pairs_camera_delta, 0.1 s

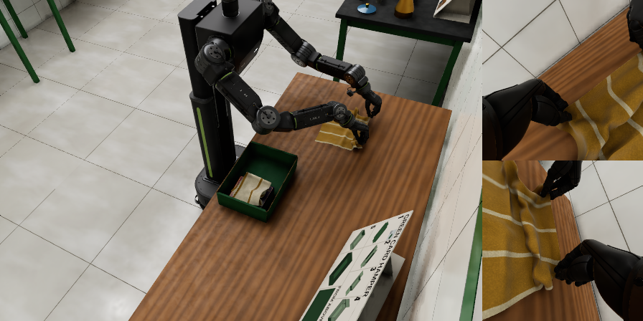R 498 -82 1661, 20 84 50, 96 -28 7, 0, tips 11 38 105, 18 44 106, 3 39 106, -11 38 102, -23 39 92. L 581 -203 1763, 9 76 65, -88 -25 41, 0, tips 13 -32 105, 19 -43 106, 4 -41 107, -11 -38 102, -24 -40 92. Base. Camera 2075, -7 -66 -75

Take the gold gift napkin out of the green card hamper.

R: position x=+21 y=+1 z=-8 rotation rx=+3.9 ry=+6.9 rz=+4.3 thumb thumb_x=+2 thumb_y=+10 thumb_z=-3 index index_x=-1 index_y=-10 index_z=-4 middle middle_x=+1 middle_y=-3 middle_z=-2 ring ring_x=+0 ring_y=+0 ring_z=+0 | L: position x=+21 y=+1 z=-10 rotation rx=-0.1 ry=+1.1 rz=-1.0 grip=+1 thumb thumb_x=+1 thumb_y=-14 thumb_z=-5 index index_x=-1 index_y=+8 index_z=-3 middle middle_x=+0 middle_y=+5 middle_z=-3 ring ring_x=+0 ring_y=+0 ring_z=+0 little little_x=+0 little_y=+0 little_z=+0 | base forward=+0 left=+0 turn_left=+0.0
